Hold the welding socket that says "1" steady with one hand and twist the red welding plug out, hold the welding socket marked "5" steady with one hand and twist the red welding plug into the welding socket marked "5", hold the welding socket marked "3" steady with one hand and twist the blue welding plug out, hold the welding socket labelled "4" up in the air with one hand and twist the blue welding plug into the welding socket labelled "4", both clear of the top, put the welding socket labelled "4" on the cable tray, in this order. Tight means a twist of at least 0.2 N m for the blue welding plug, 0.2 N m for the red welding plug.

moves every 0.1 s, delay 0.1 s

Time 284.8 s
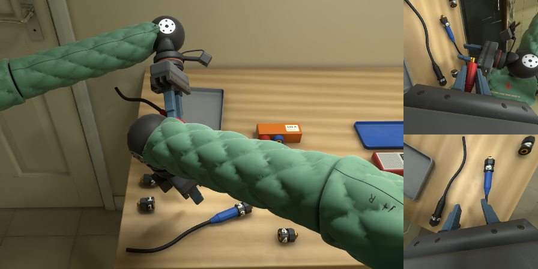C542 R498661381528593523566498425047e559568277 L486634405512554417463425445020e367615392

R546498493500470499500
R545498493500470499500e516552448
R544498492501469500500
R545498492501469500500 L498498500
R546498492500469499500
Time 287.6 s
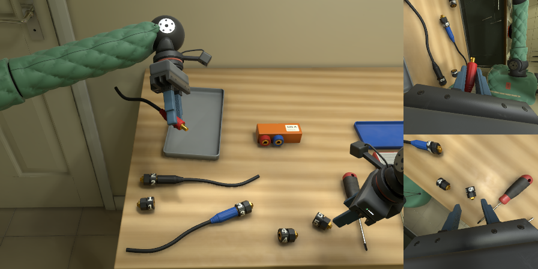C542 R573662368470593523561500579047e570615230 L486634405512554417463425445020e366615392

R488532508
R492525505500499500500e502482517
R496514501e501488515
R497506499e500488511
Re501491510
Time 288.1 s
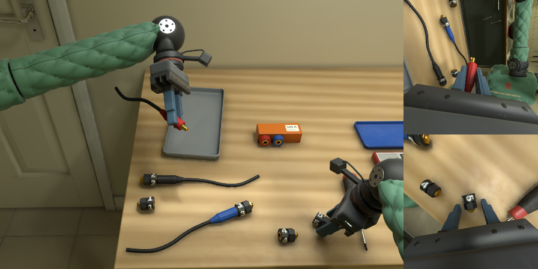C542 R569678372470593522559500580047e571610234 L486634405512554417463425445020e366615392

hold
R499499498500500500460
R499498498500500500460
R499498498500500500460
hold
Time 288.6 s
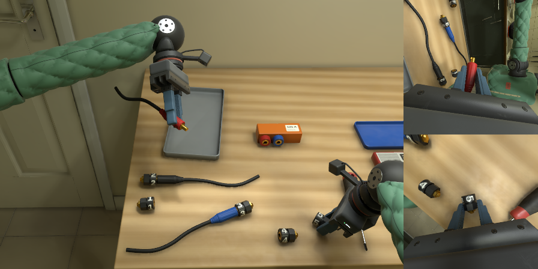C542 R569678372470593522559500580027e571610234 L486634405512554417463425445020e366615392

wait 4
R499497498
hold
hold
R498489499
R498479499
R495468499
R490460500
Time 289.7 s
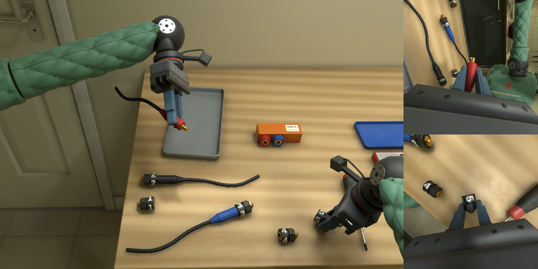C542 R569674372470593522560500580027e570611234 L486634405512554417463425445020e366615392

R479459503501501500500
R468467505501502500500
R459473506501502501500
R453476508501502501500
R450478508501502501500
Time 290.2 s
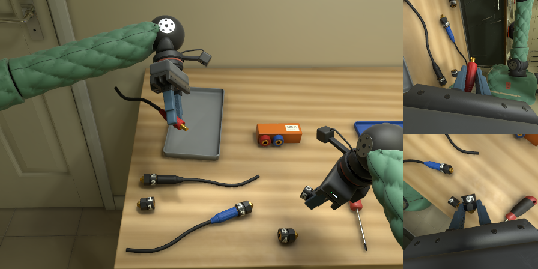C542 R556656375471592524562499579027e570608234 L486634405512554417463425445020e366615392

R450477509502502501500
R450477508502503501500
R451478508502503501500 L500498497
R453479508502502501500 L508500490e518499492
R456479507502502500500 L518501482
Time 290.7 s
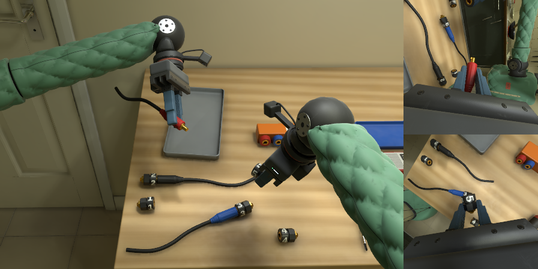C542 R530645380471591528566497575027e570598240 L486634405512554417463425445020e367615392

R468484505 L525502476
R478489503 L528503472
R488494501500500501500 L522502478
L512500487
L505499493
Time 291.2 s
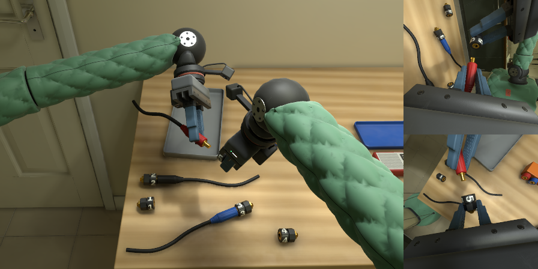C542 R515638383471591530567497574027e569588245 L499636394512555417463425445020e376616388

L501498495
hold
hold
R499498499 L499498499
hold
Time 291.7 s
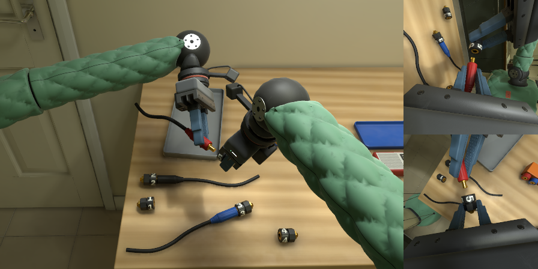C542 R514638383471591530567497574027e569588245 L501636392512554417463425445020e377616387

hold
hold
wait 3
R498498500
hold
hold
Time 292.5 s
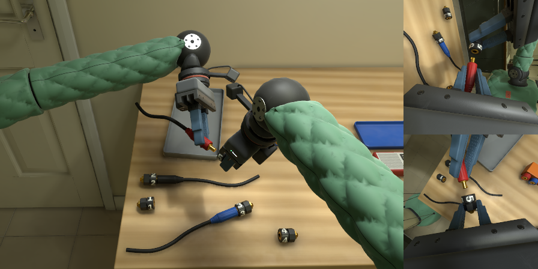C542 R514638383471591530567497574027e569587246 L501636392512554417463425445020e377616387

hold
R499498498 L501497499501502502500
L503495498501503503500
L505496495
L505499494
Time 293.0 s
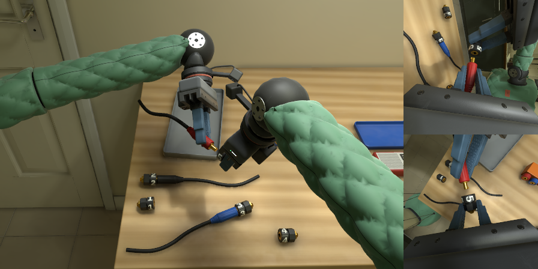C542 R514638383471591530567497574027e569587245 L502635392509555417464424446020e381615386

L503499495
L502499495
L503499495
L503499495
L503499494e516497491
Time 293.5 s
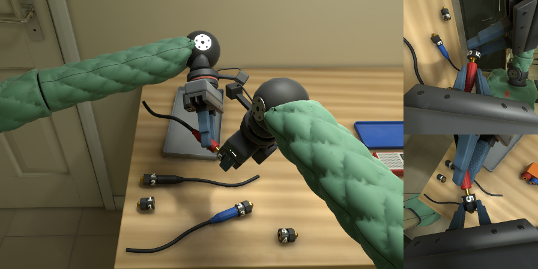C542 R514638383471591530567497574027e569587246 L505636390509555417464424446020e383615384

L502499495e516497491
L500498497e515502491
hold
hold
hold
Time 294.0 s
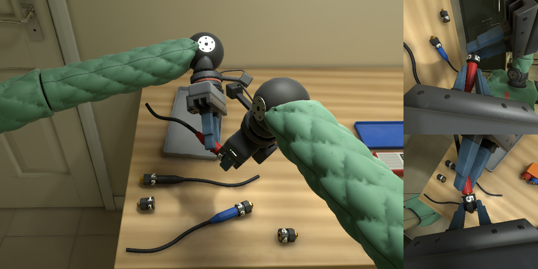C542 R514638383471591530567497574027e569587246 L506636389509555417464424446020e384614384

hold
L500499497
L501499496
hold
L500499497501501500500
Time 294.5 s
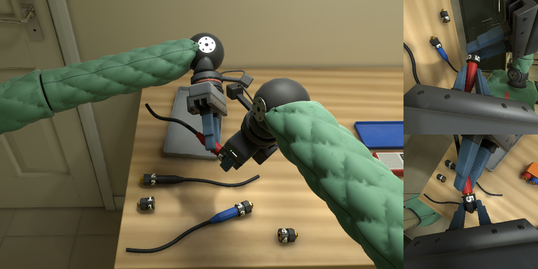C542 R515638383471591530567497574027e569588245 L507636388509555417464424446020e385614383

R497498500 L500499498506501495500
L500499498512502490500
L499498498514502488500
L500498498514503487500
L501499498514503487500
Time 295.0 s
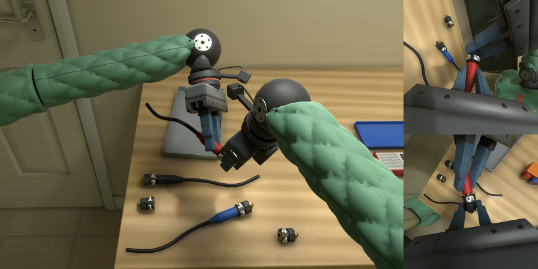C542 R515638383471591530567497574027e569588245 L507636389514565425454437437020e379612386

L501499498514502487500e489495505
Re500499507 L501499498514502487500
L500498499514503488500
L501498499514503488500
L501498498513503487500
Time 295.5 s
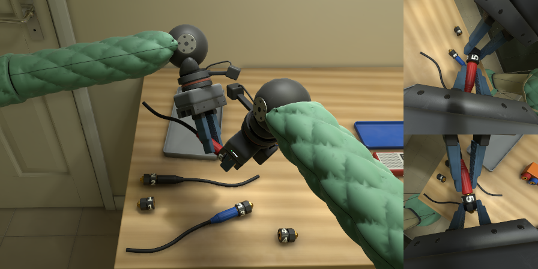C542 R515638383471591530567497574027e569589245 L507636389528577443439469427020e368608391

L500497498514503487500
L500497499514502487500
L501497498514502487500e487501504
L501497499513503487500
L501497499513503487500
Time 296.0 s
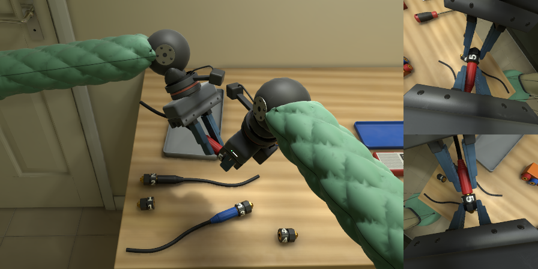C542 R515638383471591530567497575027e569589245 L508636389545581463433504426020e357607395

L501497498514503486500
L500497498514502487500
L500496498514502487500e489504503
L500496498513503487500e488507503
Re499495506 L501496498513503487500e490508504
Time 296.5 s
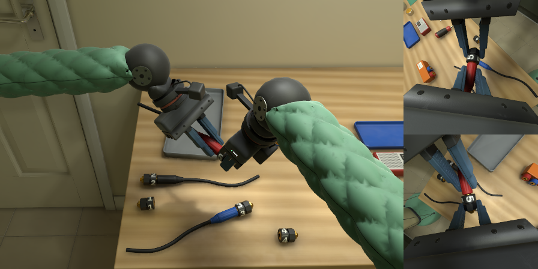C542 R515638383471591530566497575027e569589245 L508636390563576481434538435020e347607398

L500496499513503487500
L500497498514503487500
L500495499514502486500
L500496498513502487500
L500495498513503487500
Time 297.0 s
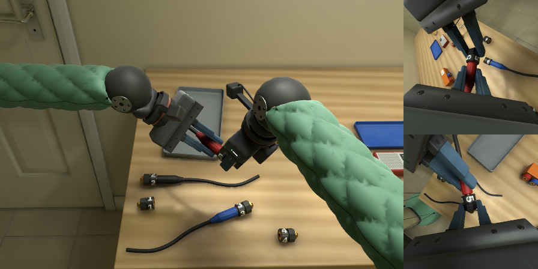C542 R515638383471591530566497575027e569588246 L508636390579561495444568452020e339610400

Re499497507 L500495498514503487500e493515501
Re499497507 L499496497514502486500e494519501
L499496497513502486500
L499495498514503486500
L499495498514503487500
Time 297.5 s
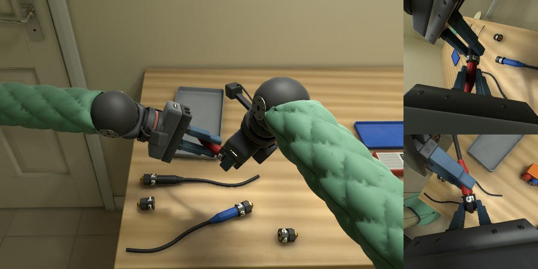C542 R514638383471591530566496575027e569589246 L509635390591541505461589474020e333618401

L499496497512502488500
L499496497510502489500
L499496497507502493500
hold
hold
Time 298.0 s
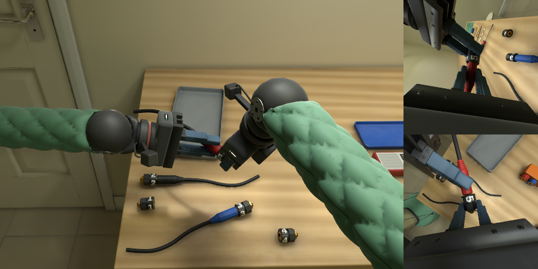C542 R514638383472591531567495574027e569589245 L509635390597524508476597493021e330634400

hold
L497496499
L496496500
hold
L497496500
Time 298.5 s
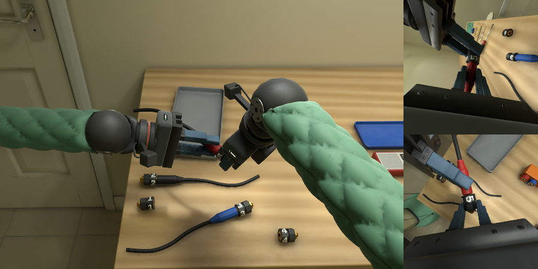C542 R514638383472591531567495574027e569589245 L508635390597524507477597493020e330634400

Le500500500
hold
hold
L497496499501500497522
hold
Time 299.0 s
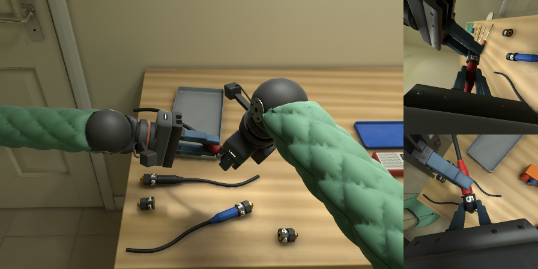C542 R514638383472591532567495574027e569589245 L508635391597524507477597493020e330633400

hold
hold
hold
hold
hold
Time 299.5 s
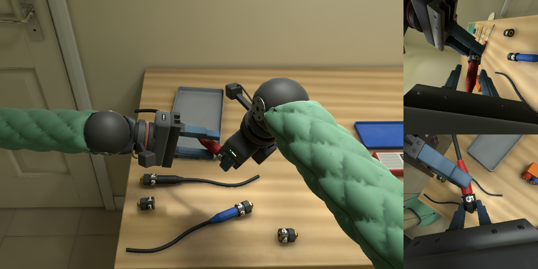C542 R514638383471591530567497574027e569589246 L508634391597522508479598494042e329635399

hold
L491497499
L482494498
L473491499e479489503
R500498499 L467487501e472481504
